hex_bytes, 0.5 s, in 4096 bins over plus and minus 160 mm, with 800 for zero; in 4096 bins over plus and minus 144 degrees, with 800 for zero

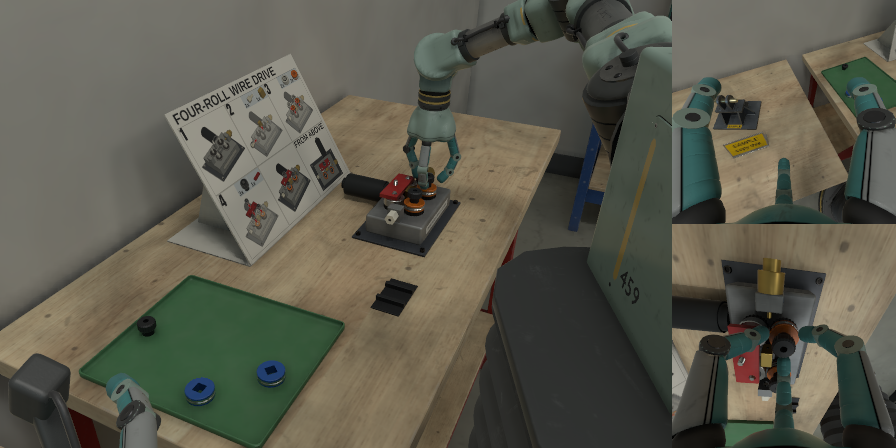R 185 536 1077, 1 100 1, 64 0 -77, 39, tips 0 -28 147, 23 14 147, -24 13 146. L -175 319 209, -67 47 58, 46 -35 82, 142, tips 0 82 147, 71 -41 147, -71 -41 147. Base. Camera 624, 0 51 86, 100 0 0

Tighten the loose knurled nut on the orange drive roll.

8048018057FB8018C0D8580087A7FA79F7C47FA85C7C8801800800800800800800000800800800800800800800800800800800800
